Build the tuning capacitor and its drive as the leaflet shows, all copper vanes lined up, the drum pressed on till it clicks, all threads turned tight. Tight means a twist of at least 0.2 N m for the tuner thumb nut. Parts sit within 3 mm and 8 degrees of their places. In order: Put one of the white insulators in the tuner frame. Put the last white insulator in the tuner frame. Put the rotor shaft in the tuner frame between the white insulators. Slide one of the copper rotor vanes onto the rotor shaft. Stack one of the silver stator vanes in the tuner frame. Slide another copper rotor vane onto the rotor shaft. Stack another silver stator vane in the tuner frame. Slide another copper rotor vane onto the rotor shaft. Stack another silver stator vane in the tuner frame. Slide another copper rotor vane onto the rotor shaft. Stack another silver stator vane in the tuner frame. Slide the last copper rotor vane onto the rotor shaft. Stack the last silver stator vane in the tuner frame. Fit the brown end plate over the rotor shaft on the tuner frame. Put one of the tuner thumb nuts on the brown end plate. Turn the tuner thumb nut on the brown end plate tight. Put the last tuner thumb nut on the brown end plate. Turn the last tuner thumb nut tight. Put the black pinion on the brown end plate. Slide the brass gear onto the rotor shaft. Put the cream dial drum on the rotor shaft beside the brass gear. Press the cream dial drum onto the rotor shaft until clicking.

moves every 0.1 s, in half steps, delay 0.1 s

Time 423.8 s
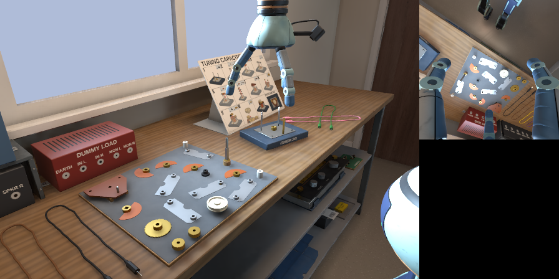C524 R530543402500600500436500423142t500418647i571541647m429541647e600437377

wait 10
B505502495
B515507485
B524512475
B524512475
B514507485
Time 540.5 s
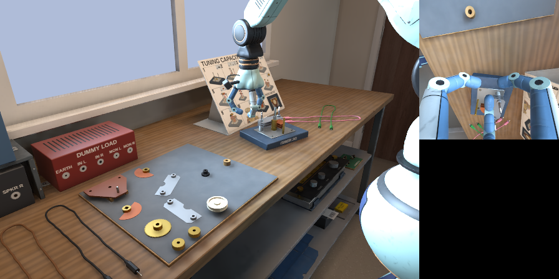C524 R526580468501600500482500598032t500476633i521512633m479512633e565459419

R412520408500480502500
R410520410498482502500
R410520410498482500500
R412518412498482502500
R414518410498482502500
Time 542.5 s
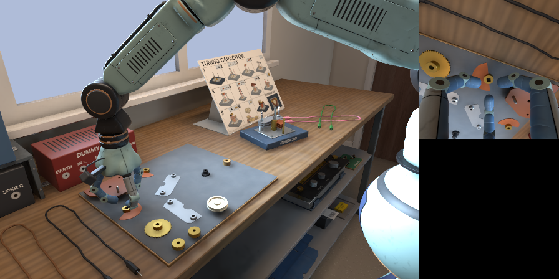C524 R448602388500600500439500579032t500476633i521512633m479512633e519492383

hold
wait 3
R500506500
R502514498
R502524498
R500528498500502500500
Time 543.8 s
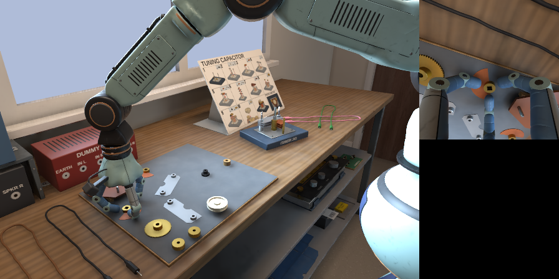C524 R448608387500600500439500579031t500476632i521512633m480512632e518495383

hold
Rt500505501i495498500m504498501
hold
Ri495498500
Rt500503500i495497499m504497500
Rt500503500m504497500
Ri500500499
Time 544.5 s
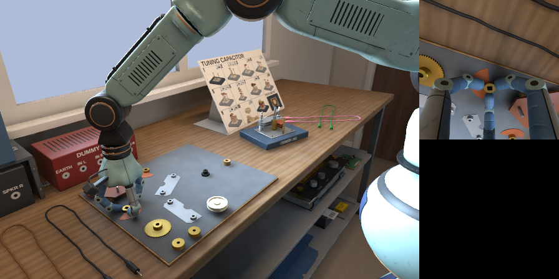C524 R448608387500600500439500579020t500482632i516509633m485509632e518495383

Rt500503501i501500500m504498501
Rt500499500i499499499m500500501
Rt500502498i493495496m504497497
Rt500506496i487492492m509495493
Rt500509494i485491489m512493490
Ri486492490
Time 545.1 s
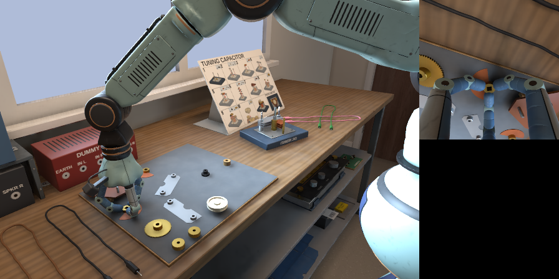C524 R448608387500600500439500579015t500484631i514508632m488507631e518496383

Rt500508495m512494492
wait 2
R500490500
R500476502
R506456506
R516446516
R539450539500498500500
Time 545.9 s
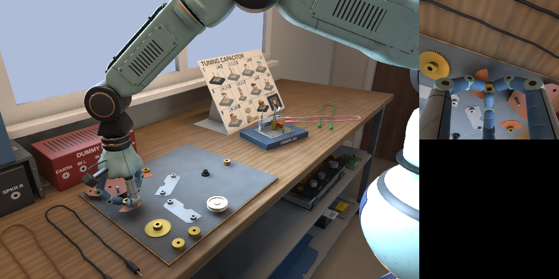C524 R449602388500600500439500579015t500484631i514508632m488507631e519492383

R561464563498494498500
R578472578498490498500
R588478586500486500500
R590480588500482500500
R592480590500478498500
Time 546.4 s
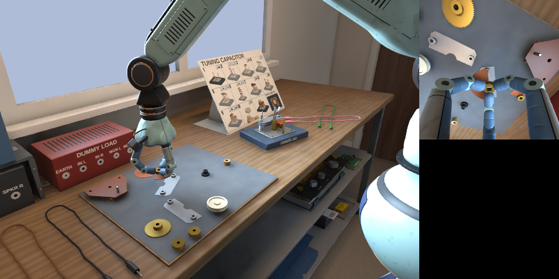C524 R468593408499600500432500574014t500484631i514508632m488507631e531476393

R592480592500474498500
R588480588500474498500
R590480590502474498500
R590480590502474498500
R590480588500474498500
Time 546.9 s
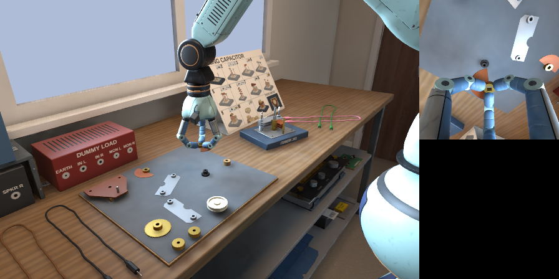C524 R493588433499600500417500555014t500484631i514508632m488507631e545464404

R590480590500472498500
R592480592500472498500
R592482592502474498500
R590482590502474498500
R590480590500474498500
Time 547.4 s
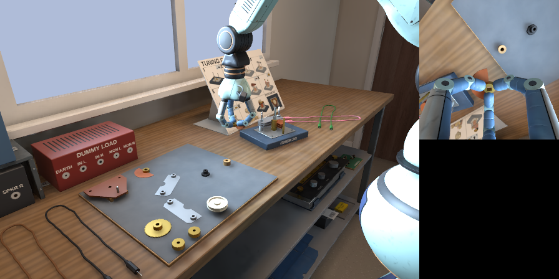C524 R518582458500600500405500532014t500484631i514508632m488507631e559459413

R588482590500476500500
R592482592502476500500
R590484590502480498500
R586488586500486498500
R578496576500492498500
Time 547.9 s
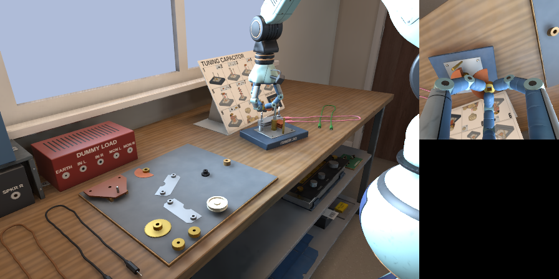C524 R543578482500600500401500511014t500484631i514508632m488507631e571459423

R563504563502496498500
R539510539
R518516518
R506512508
hold
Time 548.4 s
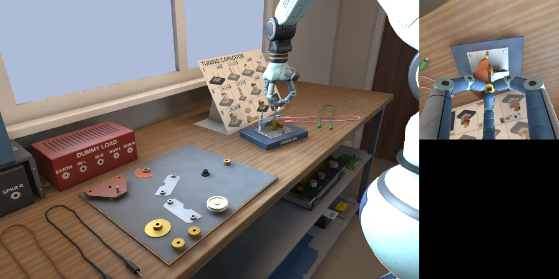C524 R555580494500600500400500508014t500484631i514508632m488507631e577463431

hold
hold
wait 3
R498502500
R498504502500502500500
R498506502500504500500
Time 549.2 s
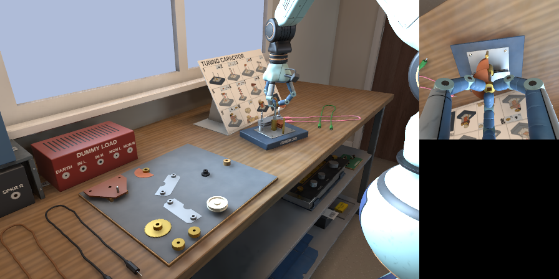C524 R555580494501600500400500509014t500484631i514508632m488507631e577463431

R498508500
R500508500
R500508500
R500510500
R500512500
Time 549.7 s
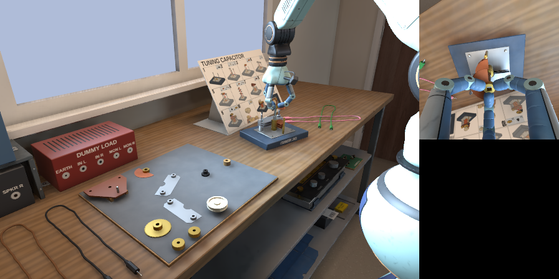C524 R554582494501600500401500510014t500484631i514508632m488507631e576465432

R500512500
R500512500
R500512500
R500510500
R500510500i487492491
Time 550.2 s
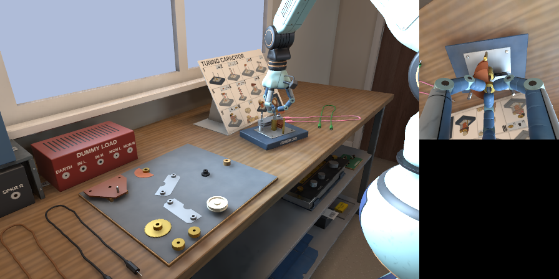C524 R554586494501600500401501510014t500484631i514508632m488507631e576466433

R500510500
R500510500
R500512500
R500512498
R500512500
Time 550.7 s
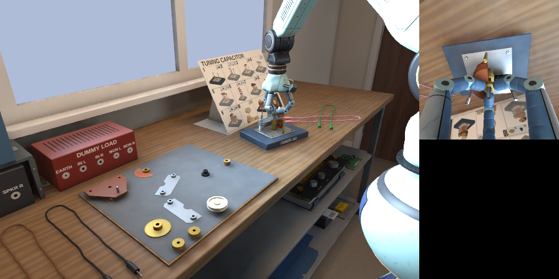C524 R554589494501600500401501510014t500484631i514508632m488507631e575468435

R500510500
R500510500
R500512500
R500512500
R500510500
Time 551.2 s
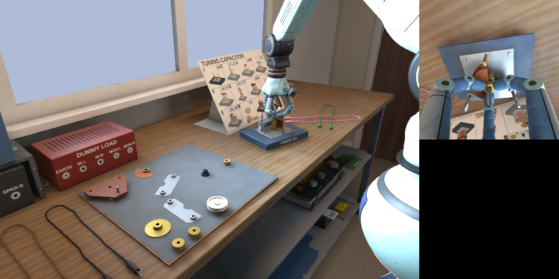C524 R555592494500600500401500510014t500484631i514508632m488507631e575469436

R500508500
R500506500
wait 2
Rt500504498i493496496m506497496
Rt500499500i499500500m501500500
R500500500t500498500i502501500m498501500
Rt500496500i504502500m496502500
hold
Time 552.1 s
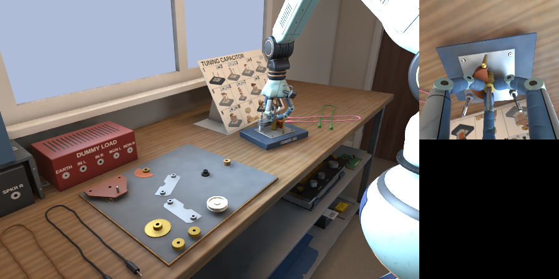C524 R554593494500600500401500510017t500483631i515509633m487507631e574470437

hold
R500490500t500499500
R500476500
R500454500m498501501
R500440500t500499501m498502501
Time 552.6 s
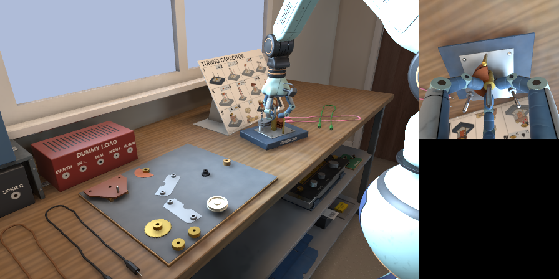C524 R554591494500600500401500510023t500480631i518510632m484509631e575469436

R494438496m498502501
R484446488t500500501m500501501
R463466471498502500500t500503499i496498498m504498498
R445488453498504500500t500501500i499500500m500500501
R425504440500510500500t500504498i494497497m505497497
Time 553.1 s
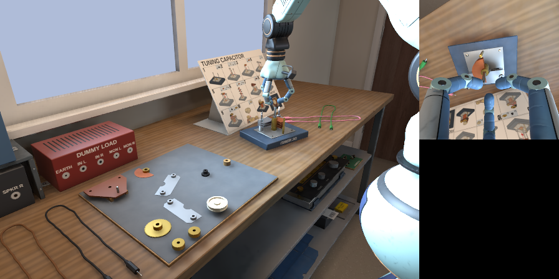C524 R551577491500600500401500511024t500480632i518510632m483510632e575461428

R415514430500514500500t500499501i501501501m499500501
R410520424500520500500t500503499i496498498m504497498
R410522424500524502500t500499502i502501502m498501502
R408526424500526502500
R410526426498526500500
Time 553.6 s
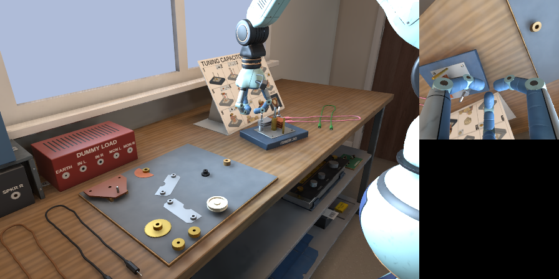C524 R528580472501600500404500526017t500482631i514508631m486508631e565460420

R410526426498526500500t500499500
R412524428500524502500
R410526424500526502500
R410526424500526502500
R410526426500526502500
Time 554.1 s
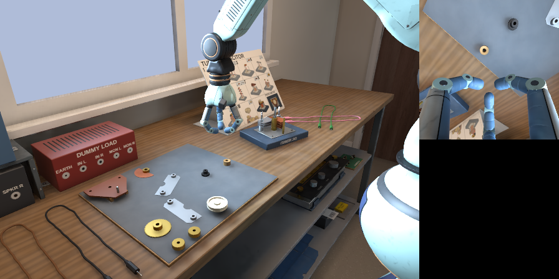C524 R503587451501600500413501549022t500481633i516509633m484509633e551465413

R412526426500524502500
R410526426498520502500
R415528430498514502500
R431532441500510502500
R451532457
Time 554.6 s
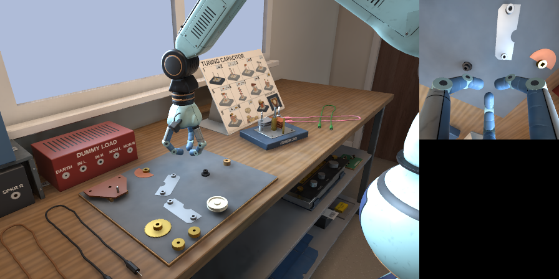C524 R479595431501600500425501566022t500481633i516509633m484509633e537474405

R471528475
R488522490
R496514498
hold
hold
